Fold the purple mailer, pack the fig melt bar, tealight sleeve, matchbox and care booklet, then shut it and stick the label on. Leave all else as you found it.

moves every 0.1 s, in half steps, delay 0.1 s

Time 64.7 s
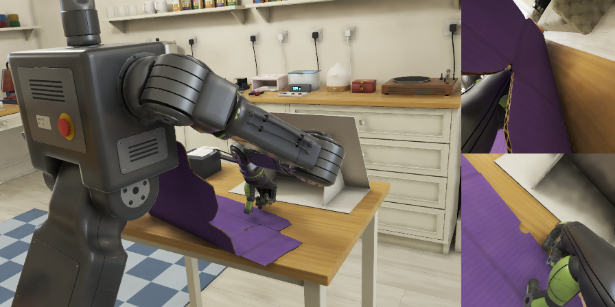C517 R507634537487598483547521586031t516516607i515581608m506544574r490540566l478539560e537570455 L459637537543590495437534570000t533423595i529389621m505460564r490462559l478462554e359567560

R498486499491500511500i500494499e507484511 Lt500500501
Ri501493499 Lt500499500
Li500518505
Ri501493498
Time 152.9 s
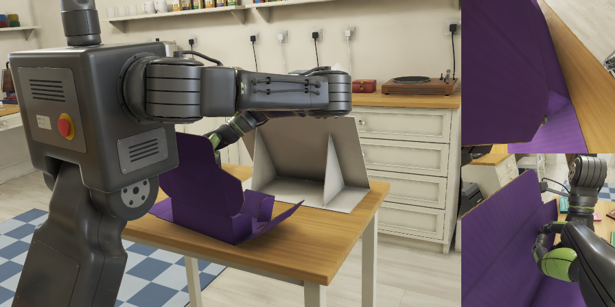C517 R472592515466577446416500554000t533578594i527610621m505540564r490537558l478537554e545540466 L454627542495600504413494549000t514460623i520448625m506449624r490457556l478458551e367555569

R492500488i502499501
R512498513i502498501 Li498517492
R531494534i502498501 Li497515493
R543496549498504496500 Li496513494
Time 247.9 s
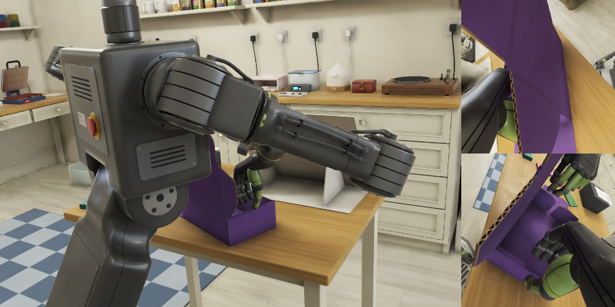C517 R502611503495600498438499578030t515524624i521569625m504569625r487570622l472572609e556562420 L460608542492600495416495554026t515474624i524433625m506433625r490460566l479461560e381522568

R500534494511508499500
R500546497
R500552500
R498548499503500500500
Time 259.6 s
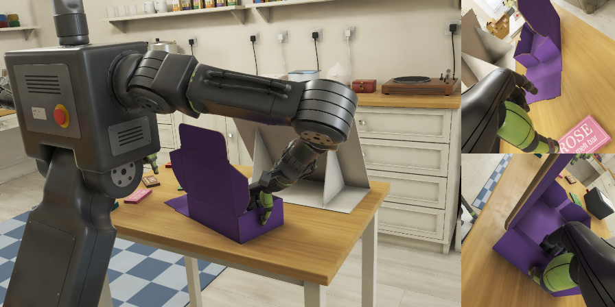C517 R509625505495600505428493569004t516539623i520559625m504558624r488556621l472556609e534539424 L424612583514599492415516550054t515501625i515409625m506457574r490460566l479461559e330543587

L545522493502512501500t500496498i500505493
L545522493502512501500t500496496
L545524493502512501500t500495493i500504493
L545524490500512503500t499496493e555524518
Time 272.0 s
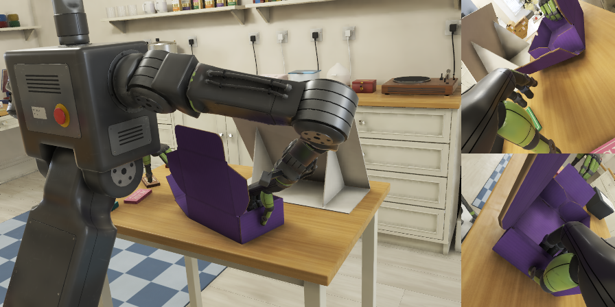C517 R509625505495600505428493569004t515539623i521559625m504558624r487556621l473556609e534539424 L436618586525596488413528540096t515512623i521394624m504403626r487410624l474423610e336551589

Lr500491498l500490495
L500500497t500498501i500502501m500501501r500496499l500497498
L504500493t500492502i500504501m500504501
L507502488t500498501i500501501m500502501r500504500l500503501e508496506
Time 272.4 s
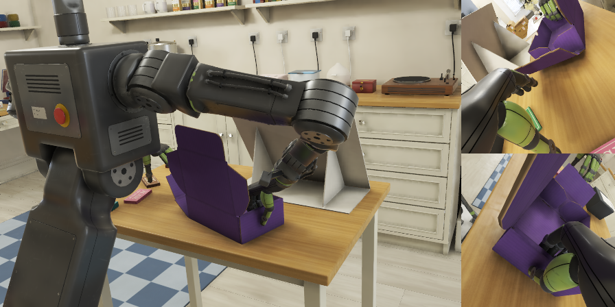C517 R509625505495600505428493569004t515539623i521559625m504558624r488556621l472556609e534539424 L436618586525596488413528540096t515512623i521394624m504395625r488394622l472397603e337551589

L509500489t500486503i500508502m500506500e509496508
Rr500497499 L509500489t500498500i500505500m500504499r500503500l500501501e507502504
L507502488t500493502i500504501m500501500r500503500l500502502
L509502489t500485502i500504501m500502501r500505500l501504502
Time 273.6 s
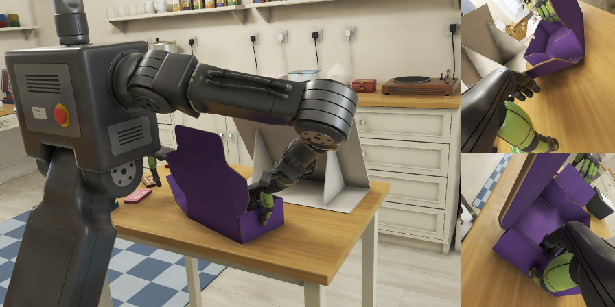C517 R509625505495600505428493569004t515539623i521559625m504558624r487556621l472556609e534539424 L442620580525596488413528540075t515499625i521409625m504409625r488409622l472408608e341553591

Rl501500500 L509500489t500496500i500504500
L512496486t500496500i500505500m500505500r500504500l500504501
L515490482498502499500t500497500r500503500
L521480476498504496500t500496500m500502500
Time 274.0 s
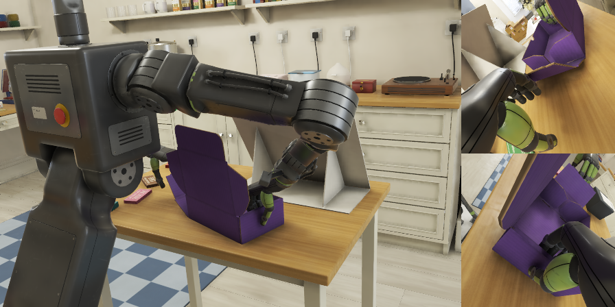C517 R509625505495600505428493569004t515539623i521559625m504558624r487556621l473556609e534539424 L445620577525596488413528540065t515494625i521415625m504415625r488414622l472413609e343554592

L528466466497508495500i500502500m500501500
L532458462497510495500t500490500i500506500m500503500
L533456460498512493500t501484498i500509499m500505499
L534462463496516492500t500501500i500498500m500499500e531502513
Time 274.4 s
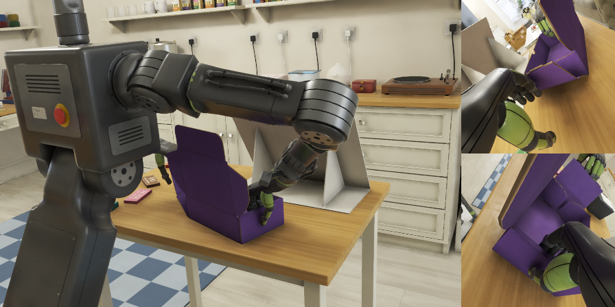C517 R509625505495600505428493569004t515539623i521559625m504558624r487556621l473556609e534539424 L451614570528595485416531544056t515489625i521419625m504418625r488416622l472414610e347555593

L537472466494522492500m500496500
L537482468492528491500
L539488470492530488500m500496500
L540494468489528485500t500501500i501500500m500498500r500501500l500501500
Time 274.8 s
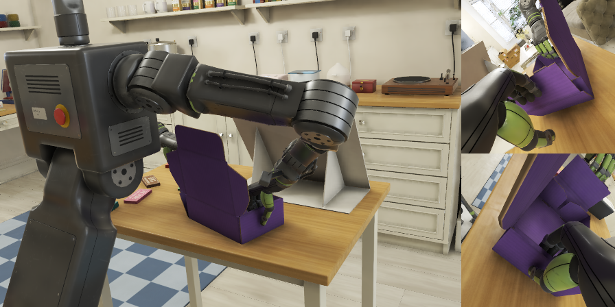C517 R509625505495600505428493569004t515539623i521559625m504558624r487556621l473556609e534539424 L459608563530592476426538555057t515489625i521417625m504417625r488416622l472414610e355558595

L541502461484524484500i500501500
L540506458483520483500t500497500i500501500m500501500r500501500
L538510458484514484500t501492499i500503500m500503500
Rl500498500 L527508471489508488500t501487499i500505500m500504500
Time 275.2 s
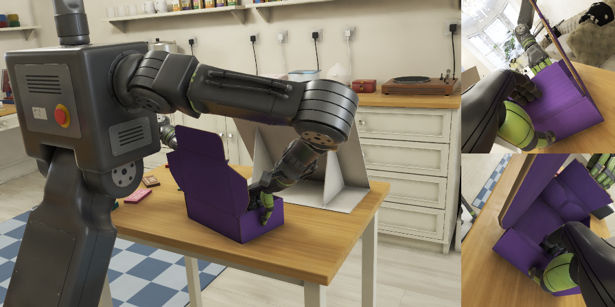C517 R509625505495600505428493569004t515539623i521559625m504558624r487556621l473556609e534539424 L468608554535585461443553563057t515489625i521419625m504416625r488417622l472415610e366568592

L512504486494504495500t500502500i500498500m500501500
Li500495500e506498502
Rl500500499 Li500493500
Li500494500
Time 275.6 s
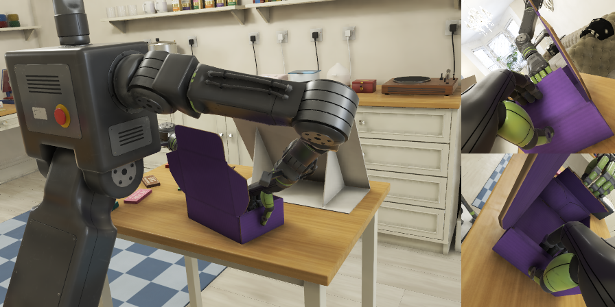C517 R509625505495600505428493569004t515539623i521559625m504558624r487556621l472555609e534539424 L472609550538581454448559562051t515485624i521421625m504418625r488417622l472415610e371572590

hold
L500504494498500499500t500497500i500501500r500503500l500503500
L503514487494500495500t500489499i500507500m500502500
L506520484492500494500t501480497i500512499m500505499r500504500l500504500
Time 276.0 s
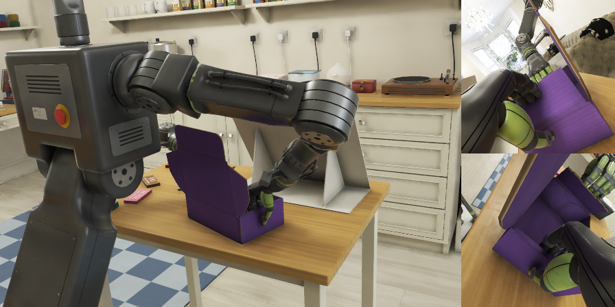C517 R509625505495600505428493569004t515539623i521559625m504558624r487556621l472556608e534539424 L472609550538580454448560561055t515488625i521418625m504418625r488418622l472416610e371572590

L506520487t502470493i500518498m500509499
L505516488507500504500t502481495i500513498m500508499r500506500l500507500
L506512487518500515500t499511502i500496501m500500501r500502500l500501500
L509510484524500521500t500517503m500498501
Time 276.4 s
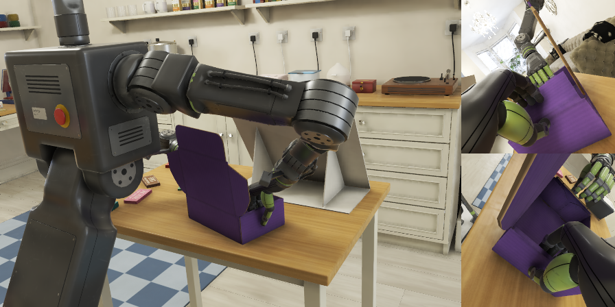C517 R509625504495600505428493569004t515538623i521558624m504557624r487556621l472556608e534539424 L473613548539579453449561560027t515470622i521431624m504426624r488422622l472421610e372576588

L509512484528500523500t500518503i501491502l500498500
L506512490529500524500t500507501e544444535
L505514494529500524500t500499500i500500499
L502520494529500524500t500492499i500504499r500506500l500506500
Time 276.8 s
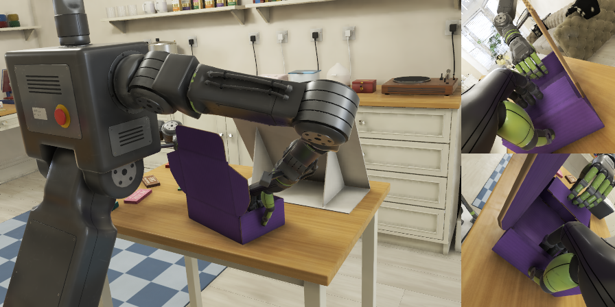C517 R509625504495600505428493569004t515539623i521558624m504557624r487555621l472556608e534539424 L475616546524592470441539571049t515487625i521422626m504424625r488423622l472421610e379566594

L502524494529500524500t500488498i500506499m500501500
L500526497527500520500
L499524502521500515500m500502500
L497522500514500512500t500495500i499503500r500502500l501502500
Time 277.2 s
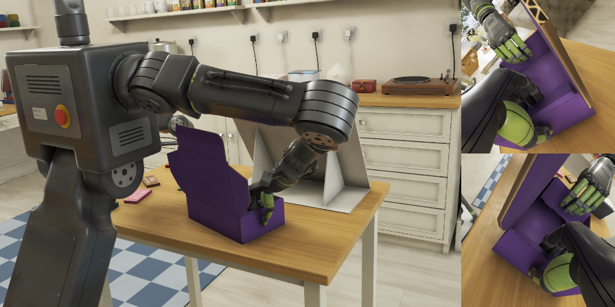C517 R509625504495600505428493569004t515539623i521558624m504557624r487555621l472556608e534539424 L475621546508599491436512576038t515479624i521427625m504425625r488429622l472427610e391557597

L496518502511500509500t501495500i499504500m500502500
L495516503508500506500t501494500i500504500m500502500r500503500l500502500
L495514503505500504500t501492499i500505500m500504500l500502500
L495510503505500504500t500492498i500506499m500504500r500503500l500503500
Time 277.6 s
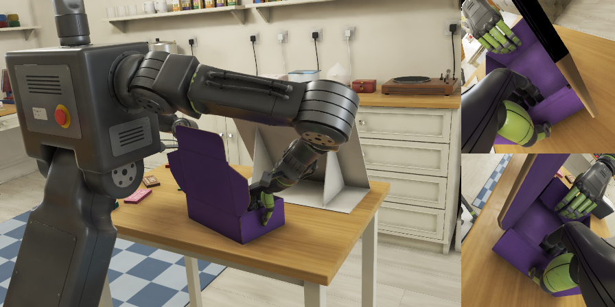C517 R509625504495600505428493569004t515538623i521558624m504557624r487555621l472556608e534539424 L474626546500600499436501577031t515475624i521430625m504427625r488431622l473429610e395555597

L495506503t500491498i500507499m500504500r500503500l500503500
L495504503502500501500t500491498i500508498m500504499r500503499l500503499
L495504503502500501500t500490498i500508498m500504499r500503499
L495502503503500503500t500490497i500509498m500504499r500503499l500502500
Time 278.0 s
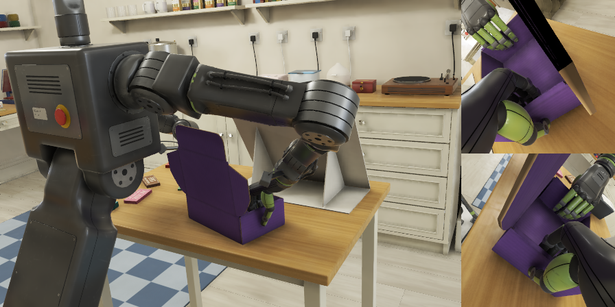C517 R509625504495600505428493569004t515538623i521558624m504557624r487555621l472556608e534539424 L474627547499600501436498577023t515470623i521433625m504431625r488433622l472432609e396555597

L495502503t501489497i500509498
L495502503502500501500t501488497i500510498m500504499r500503499
L495502503t501488497i499511497l500501500
L495502503502500501500t501487496i499511497m501505499r500503499l500501500e504492501
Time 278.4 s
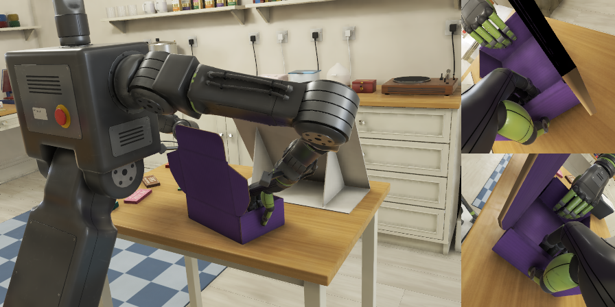C517 R509625504495600505428493569004t515539623i521558625m504557624r487555621l472556608e534539424 L473627548497600503436496577020t516468623i521434625m504433624r488434621l472434609e396555597

L495502503t501486496i499512497m501505499l500502500
L495502503502500501500t501486495i500513496m500506498r500503499
Lt501485495i500514496m500506498
Lt501484495i500514496m500506498r500503499l500501500
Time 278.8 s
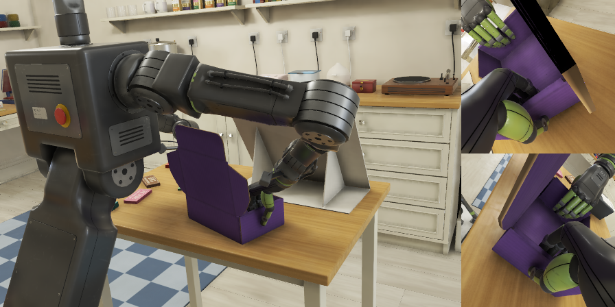C517 R509625504495600505428493569004t515539623i521558625m504557624r487556621l472556608e534539424 L473628548497600504436495577016t515466622i521435625m504434625r488435621l472436609e397554597

hold
Lt501483494i499515495m500507498l500501500
Lt501481493i499516494r500503499l500501500
Li499517494m500508497
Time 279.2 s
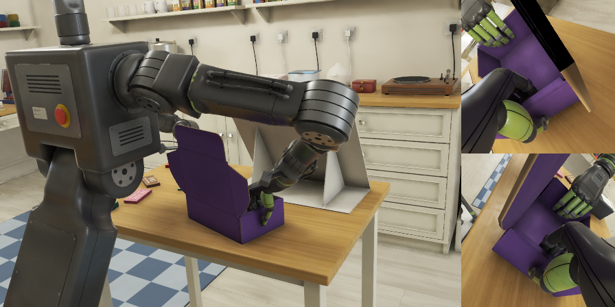C517 R509625504495600505428493569004t515539623i521558625m504557624r487556621l472556608e534539424 L473628548496600504436494577014t515464622i521436625m504435624r487436621l472437609e397554597

Lt502480492i499517494
Lt502479492i499518494m501508497r501503500l500501500
Lt502478491i499518493m501508497
Lt502477491i499519493m501509497r501504499
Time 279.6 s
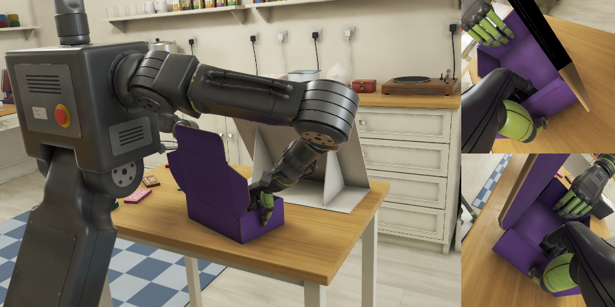C517 R509625504495600505428493569004t515539623i521558625m504557624r487556621l472556608e534539424 L473628548496600504436494577012t515464622i521437625m504436624r488437620l472438609e397554597

Lt502475490i500520493r500504499l501501500
Lt503474489i500520492m500509496r500504499
hold
Lt503473488i498521491m500510496r500504499l500501500
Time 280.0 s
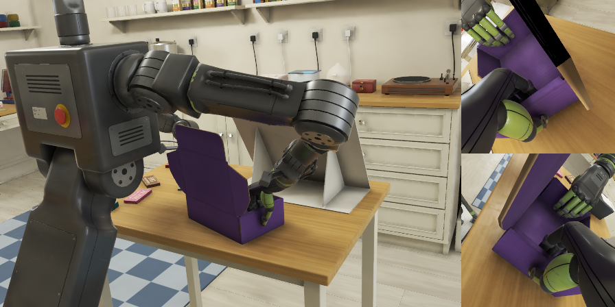C517 R509625504495600505428493569004t515539623i521558625m504557624r487556621l472556608e534539424 L473628549496600504436494577010t515463622i522438625m504438624r488438621l473439609e397554597

hold
hold
hold
Lt503477490i501518492m501508496r501504499
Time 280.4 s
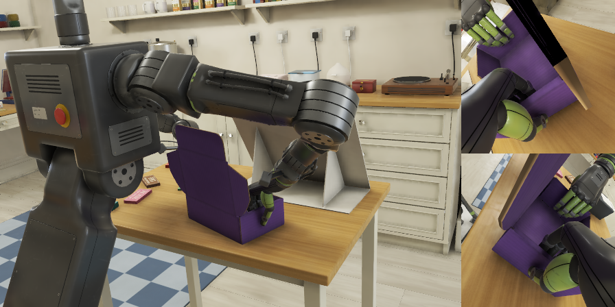C517 R509625504495600505428493569004t515539623i521558625m504557624r487556621l472556608e534539424 L473628548496600504436494577009t515463622i520439625m504439624r488439621l473440609e397554597

Lt502481492i501516493m500507497
Lt501490497i500508498m500503499r500502500
Lt499500500i499500500m500499500r499499500
Lt500502500i499498500m500498500r499497500l500497500
hold
Li499500500r500499500l500498500
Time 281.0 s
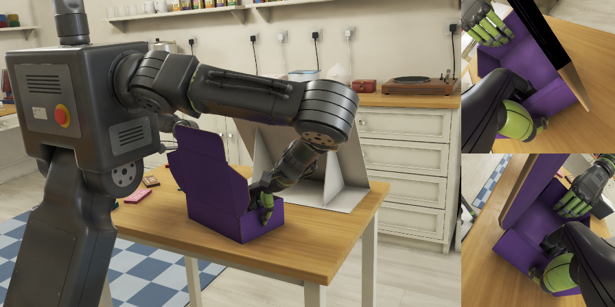C517 R509625504495600505428493569004t515539623i521558625m504557624r487556621l472556608e534539424 L473628548496600504436494577015t515466623i520437625m504436625r487437621l473439609e397554597

Li499499500m500499500r500499500l500499500
Lt500501500i499498500m500497500r500498500l500497500
Lt500502500m500497500
Li500499500
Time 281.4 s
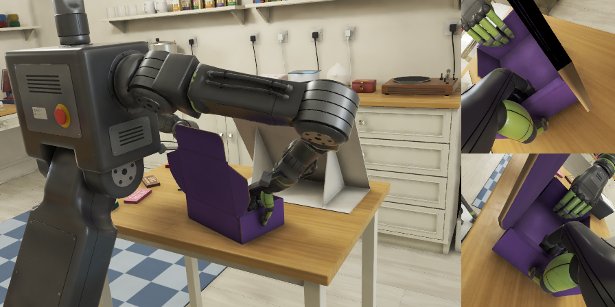C517 R509625504495600505428493569004t515539623i521558625m504557624r487556621l472556608e534539424 L473628548496600504436494577017t515466623i519435625m504434625r487435621l472436609e397554597

Li500499499
L497498500495500503500i500500499m500501500
L493496499486500507500
L490494497477502509500
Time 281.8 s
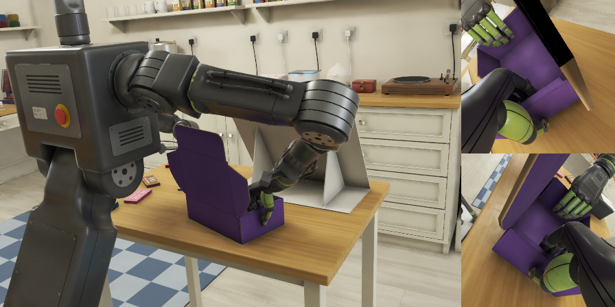C517 R509625504495600505428493569004t515539623i521558625m504557624r487556621l472556608e534539424 L473628548495600503436495577021t515468623i519432625m504432625r487434621l472434609e397554597

L488494498471504512500i500501500r501500499
L488494498468504513500
L488494495468504513500i500502500
L488494495468504513500r500501500
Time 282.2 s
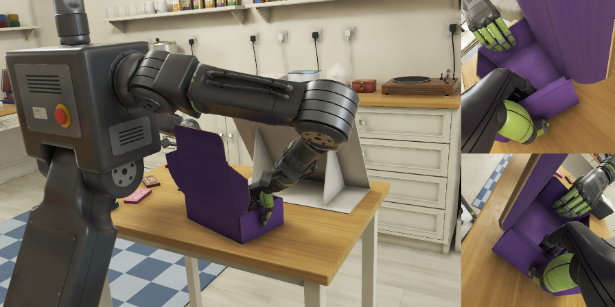C517 R509625505495600505428493569004t515539623i521558625m504557624r487556621l472556608e534539424 L471627547487598483438505578020t515468623i519433625m504433625r488433621l472434609e396559595

L487496497468502513500m500502499
L487496497468502513500
L487496497470504514500i501502500
L488496495471504512500
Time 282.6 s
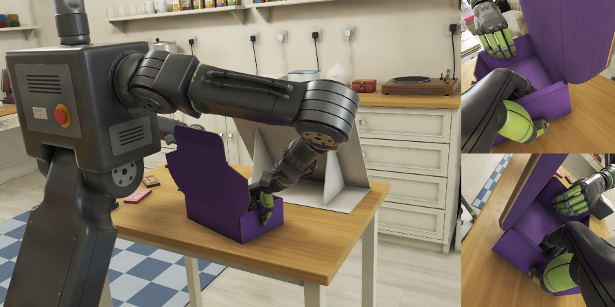C517 R509625505495600505428493569004t515539623i521558625m504557624r487556621l472556608e534539424 L468626545477589460438518577020t515468623i519433625m504433624r488434621l472434609e396565592

L490496497474504512500e517514486
L491498498482502509500i500502500
Lt500501501i500501500m501499501r500499501l500498500
Li502501500r500504501l500501500
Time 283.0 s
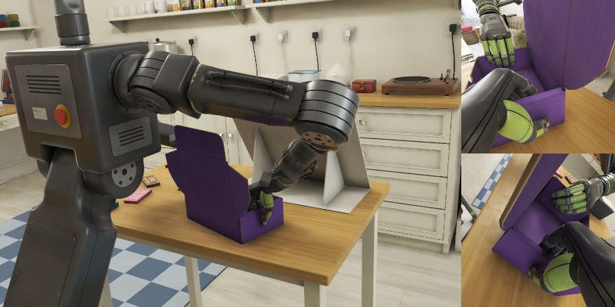C517 R509625505495600506428492569004t515539623i521558625m504557624r487556621l472556608e534539424 L467624544470579446439528574019t515468623i519434625m504434624r488434621l472435609e399568589

Lt501493499i501505499m500501500
Lt502485495i501509497m500504498r500502499
Lr500503499
Lt502484494i500510497m500504499r500503499
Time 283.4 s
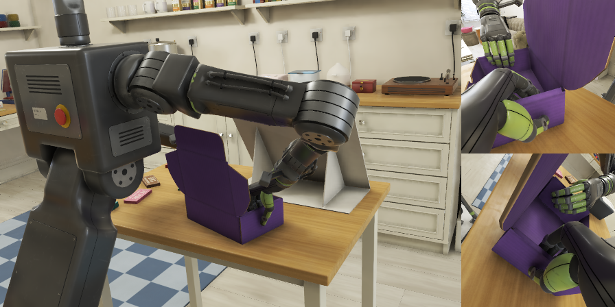C517 R509625505495600505428493569004t515539623i521558625m504558624r487556621l472556608e534539424 L467624544470579446439528574013t516464622i521436624m504435624r488436621l472435609e399568589

Lt503477490i499513496m500505499
Lt503477489i499514495r500503499
Lt503475488i499515495r500503499
Lt503472487i500517494m500506498l501503500
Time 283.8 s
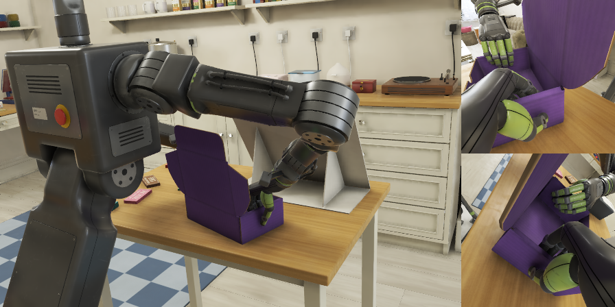C517 R509625505495600505428493569004t515539623i521558625m504557624r487556621l472556608e534539424 L466624544470579447440528575009t516462622i520438624m504438623r488439621l472436609e399568589

Li500518494m500507498
Lt503472486i500518493m500507498l501504500
Lt503472486i499519493r500502500
Ri500489496 Li499518493
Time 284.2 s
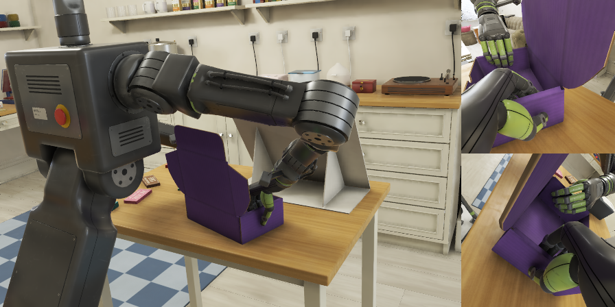C517 R509625505495600505428493569004t515539623i521558625m504558624r487556621l472556608e534539424 L466624544470579447440527575007t516461622i521439625m504440624r488441620l472439609e399568589

hold
hold
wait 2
L496510499496498505500
L496516499495498506500t502471486r500502499
